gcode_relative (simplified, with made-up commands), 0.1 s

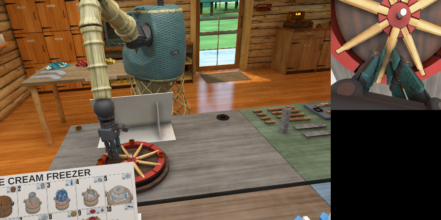R 595 -608 71, 4 4 -100, 67 -74 0, 15. Base. Camera 1482 -850 696, -78 46 -43, 53 85 -5

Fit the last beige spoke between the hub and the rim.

G91 G1 X-0.7 Y-0.8 Z-1.1 A0.0 B0.0 C0.0 S10.2
